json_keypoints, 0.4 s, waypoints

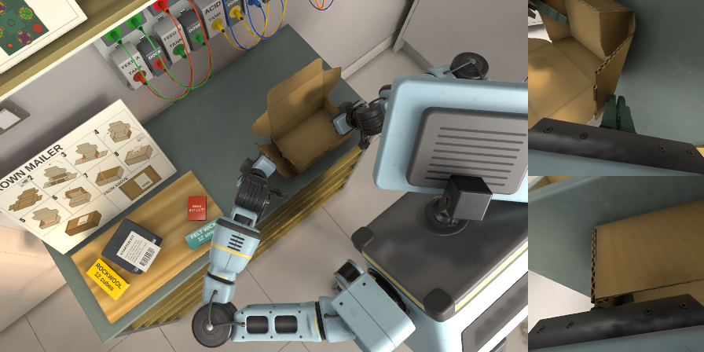R 543 -113 25, 58 -1 -82, 3 100 1, 9. L 557 176 98, 54 -50 -68, 3 82 -58, 4. Base. Camera 218 367 1165, 26 -15 -95, -61 -79 -4
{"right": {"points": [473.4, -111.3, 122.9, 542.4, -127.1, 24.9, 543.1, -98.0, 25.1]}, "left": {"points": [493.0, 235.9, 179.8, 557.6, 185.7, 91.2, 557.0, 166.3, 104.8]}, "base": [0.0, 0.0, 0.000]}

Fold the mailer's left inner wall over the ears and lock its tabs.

{"right": {"points": [473.0, -110.4, 120.3, 542.9, -121.5, 22.8, 543.5, -101.5, 23.0]}, "left": {"points": [490.0, 181.5, 185.7, 556.4, 151.2, 84.3, 554.5, 94.2, 123.8]}, "base": [0.0, 0.3, 0.000]}
